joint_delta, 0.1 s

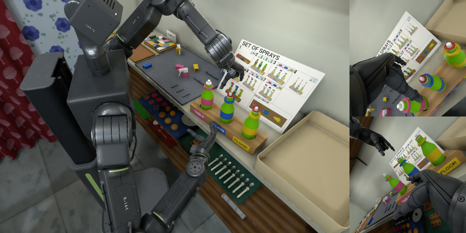R joints -9 48 -21 126 119 -22 10, 375 -73 937, -14 99 0, 99 14 0, 81, tips 13 -10 103, 18 89 104, 3 90 105, -11 90 102, -24 88 86. L joints 134 7 -122 96 96 -73 95, 524 11 1072, -4 10 -99, -96 -29 1, 61, tips 13 11 103, 12 -89 104, 5 -36 62, -8 -34 55, -18 -33 50. Torso joints 684. Base. Camera 181 -604 1569, 12 69 -71, 98 -21 -4

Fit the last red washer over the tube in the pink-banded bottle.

R495500505501503498497500t500500500i500500500 L501498501501501499502501t500500500i500500501m500500500r500500501l500500500 B497496500
